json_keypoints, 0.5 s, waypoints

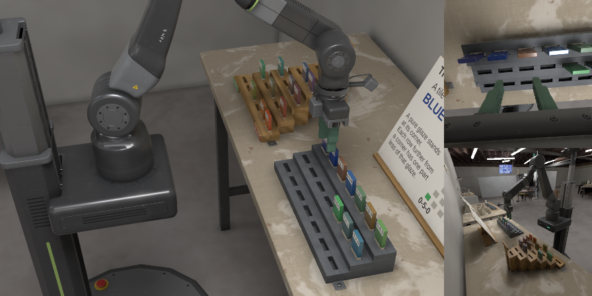R 529 -142 984, 0 1 -100, 0 -100 -1, 45. Base. Camera 88 -1206 1802, 14 79 -59, 98 -20 -3
{"arm": {"points": [529.2, -143.0, 1103.5, 529.5, -109.9, 983.7, 529.5, -174.8, 983.3]}, "base": [0.0, 0.0, 0.000]}

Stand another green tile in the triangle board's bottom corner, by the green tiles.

{"arm": {"points": [518.8, -260.8, 1087.2, 519.0, -228.4, 967.2, 519.0, -293.3, 967.2]}, "base": [0.0, 0.1, 0.000]}
